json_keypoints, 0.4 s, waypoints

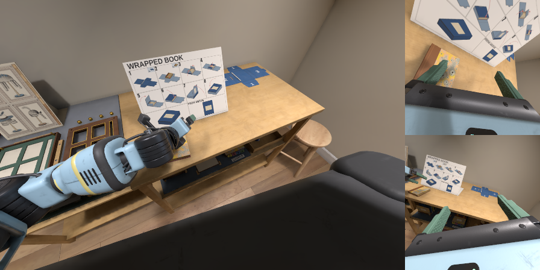R 233 -541 309, 95 26 -18, 32 -85 43, 110. L 528 -38 121, 74 -36 -57, 3 -83 56, 110. Base. Camera 184 -21 506, 58 -17 -79, -28 -96 0
{"right": {"points": [119.1, -572.9, 330.0, 212.3, -486.3, 280.7, 253.4, -596.1, 336.7]}, "left": {"points": [439.4, 5.4, 189.1, 530.3, -91.4, 157.4, 525.9, 15.9, 84.1]}, "base": [0.0, 0.0, 0.000]}

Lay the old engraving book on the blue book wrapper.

{"right": {"points": [119.0, -573.0, 330.4, 212.3, -486.3, 281.1, 253.3, -596.2, 337.2]}, "left": {"points": [419.1, 0.1, 169.4, 509.4, -75.8, 100.7, 510.1, 52.9, 82.4]}}
